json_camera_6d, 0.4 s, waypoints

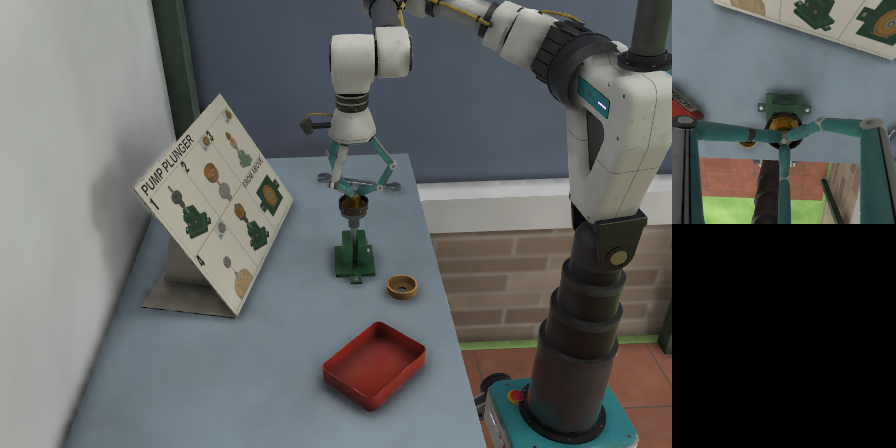R 33 -38 1263, 2 84 54, 44 -50 75, 11, tips 0 -9 164, 10 7 166, -11 8 166. Camera 1625, -3 -83 -55
{"arm": {"position": [0.033, -0.038, 1.263], "rotation": [-0.900, -0.218, 0.377, 0.435, -0.499, 0.749], "gripper": 0.011, "thumb": [0.000, -0.009, 0.164], "index": [0.010, 0.007, 0.166], "middle": [-0.011, 0.008, 0.166]}}

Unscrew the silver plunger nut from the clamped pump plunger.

{"arm": {"position": [0.033, -0.039, 1.263], "rotation": [-0.900, -0.218, 0.378, 0.436, -0.499, 0.749], "gripper": 0.018, "thumb": [0.000, 0.005, 0.159], "index": [-0.020, -0.007, 0.140], "middle": [0.019, -0.008, 0.141]}}
